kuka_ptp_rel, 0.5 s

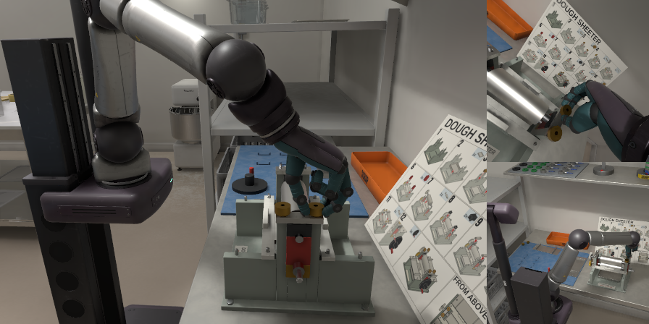R joints 58 29 15 79 28 53 -67, 510 -339 184, 0 0 -100, 99 14 0, 14, tips 11 33 123, 24 62 124, 6 63 124, -10 41 57, -22 42 51. Torso joints 575. Base. Camera 450 -843 439, -9 94 -34, 100 8 -2

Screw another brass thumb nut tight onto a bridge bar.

PTP_REL {A1 -24.31, A2 -7.20, A3 -22.40, A4 9.81, A5 -19.47, A6 -17.83, A7 55.61}
GRIP(0.0)
SET_thumb({thumb_x 1.4, thumb_y -0.7, thumb_z 0.9})
SET_middle({middle_x 0.1, middle_y -0.4, middle_z -1.2})
SET_ring({ring_x 0.4, ring_y 1.7, ring_z -1.0})
